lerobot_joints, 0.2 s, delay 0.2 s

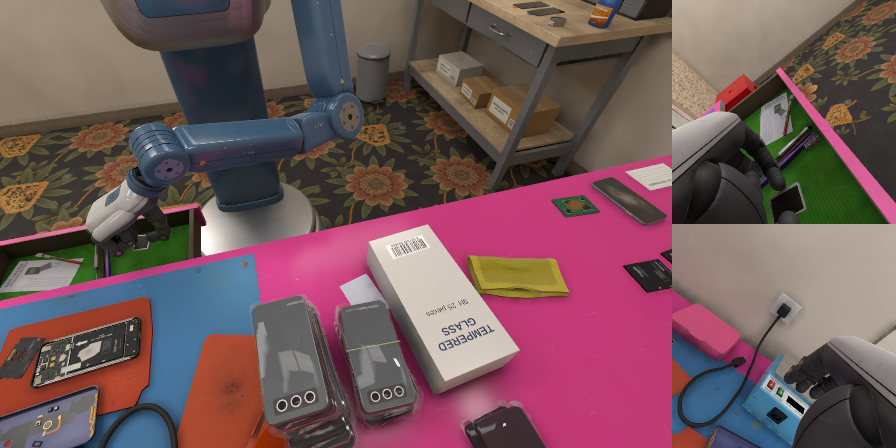R joints 37 38 -24 118 30 -93 35, 747 -275 1023, 10 0 -100, 100 1 10, 136, tips 21 -16 175, 30 148 177, 6 149 178, -18 150 173, -40 147 146. L joints 23 8 -60 104 41 -72 -25, 440 -223 735, 0 -4 -100, 0 100 -4, 15, tips 24 -40 154, 25 -89 156, 9 -63 91, -14 -60 81, -31 -59 74. Torso joints 403. Camera 1014 84 1327, -64 17 -75, 27 96 -1
{"right_j1.pos": 36.5, "right_j2.pos": 37.6, "right_j3.pos": -24.5, "right_j4.pos": 117.7, "right_j5.pos": 30.4, "right_j6.pos": -93.1, "right_j7.pos": 34.7, "right_grip.pos": 100, "right_thumb_x.pos": 21.2, "right_thumb_y.pos": -15.5, "right_thumb_z.pos": 175.3, "right_index_x.pos": 29.9, "right_index_y.pos": 148.5, "right_index_z.pos": 177.0, "right_middle_x.pos": 5.6, "right_middle_y.pos": 149.2, "right_middle_z.pos": 177.9, "right_ring_x.pos": -17.8, "right_ring_y.pos": 149.7, "right_ring_z.pos": 172.7, "right_little_x.pos": -39.9, "right_little_y.pos": 147.0, "right_little_z.pos": 145.9, "left_j1.pos": 22.6, "left_j2.pos": 8.0, "left_j3.pos": -59.8, "left_j4.pos": 104.2, "left_j5.pos": 40.8, "left_j6.pos": -71.7, "left_j7.pos": -25.4, "left_grip.pos": 11, "left_thumb_x.pos": 24.2, "left_thumb_y.pos": -40.3, "left_thumb_z.pos": 154.5, "left_index_x.pos": 25.1, "left_index_y.pos": -89.5, "left_index_z.pos": 156.2, "left_middle_x.pos": 9.1, "left_middle_y.pos": -63.5, "left_middle_z.pos": 91.2, "left_ring_x.pos": -14.1, "left_ring_y.pos": -60.3, "left_ring_z.pos": 81.4, "left_little_x.pos": -30.9, "left_little_y.pos": -58.8, "left_little_z.pos": 74.2, "t1.pos": 403.3}

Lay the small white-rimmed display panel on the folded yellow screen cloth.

{"right_j1.pos": 36.6, "right_j2.pos": 37.6, "right_j3.pos": -24.5, "right_j4.pos": 117.7, "right_j5.pos": 30.4, "right_j6.pos": -93.1, "right_j7.pos": 34.7, "right_grip.pos": 100, "right_thumb_x.pos": 21.2, "right_thumb_y.pos": -15.5, "right_thumb_z.pos": 175.3, "right_index_x.pos": 29.9, "right_index_y.pos": 148.4, "right_index_z.pos": 177.0, "right_middle_x.pos": 5.6, "right_middle_y.pos": 149.1, "right_middle_z.pos": 178.0, "right_ring_x.pos": -17.8, "right_ring_y.pos": 149.7, "right_ring_z.pos": 172.7, "right_little_x.pos": -39.9, "right_little_y.pos": 147.0, "right_little_z.pos": 145.9, "left_j1.pos": 26.8, "left_j2.pos": 7.6, "left_j3.pos": -57.2, "left_j4.pos": 112.0, "left_j5.pos": 43.7, "left_j6.pos": -80.9, "left_j7.pos": -19.7, "left_grip.pos": 0, "left_thumb_x.pos": 24.4, "left_thumb_y.pos": -44.3, "left_thumb_z.pos": 153.2, "left_index_x.pos": 25.7, "left_index_y.pos": -85.5, "left_index_z.pos": 154.6, "left_middle_x.pos": 9.2, "left_middle_y.pos": -62.7, "left_middle_z.pos": 91.8, "left_ring_x.pos": -14.3, "left_ring_y.pos": -60.7, "left_ring_z.pos": 81.2, "left_little_x.pos": -30.4, "left_little_y.pos": -58.7, "left_little_z.pos": 74.2, "t1.pos": 403.2}
